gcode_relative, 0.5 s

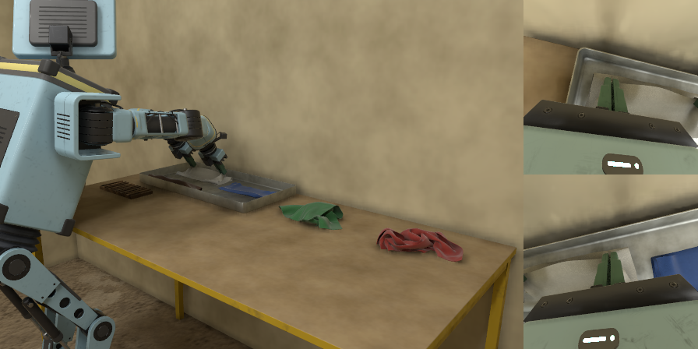R 744 -55 846, 59 1 -81, 1 -100 0, 3. L 742 132 846, 59 0 -81, 1 -100 0, 2. Base. Camera -667 -1492 1366, 73 63 -26, 66 -75 1

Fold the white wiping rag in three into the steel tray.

T1 G91 G1 X17.6 Y0.2 Z-13.5 A-0.1 B-1.4 C0.3 S5.1
T2 G91 G1 X16.6 Y0.0 Z-14.3 A0.0 B-1.3 C0.3 S0.0
